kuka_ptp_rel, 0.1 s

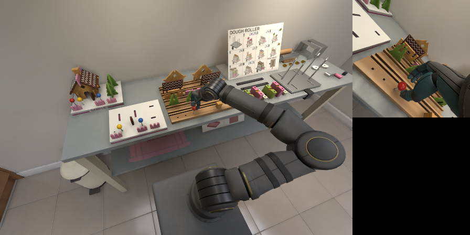R joints 100 66 104 126 -83 55 35, 446 -107 952, 0 0 -100, 100 0 0, 32, tips 13 17 104, 18 62 105, 4 62 105. Torso joints 507. Base. Head -18 52. Camera 11 135 1472, 59 -19 -79, -31 -95 0

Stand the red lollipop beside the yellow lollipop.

PTP_REL {A1 -0.42, A2 -0.12, A3 -1.10, A4 0.40, A5 -1.02, A6 -0.86, A7 0.87}
GRIP(32.1)
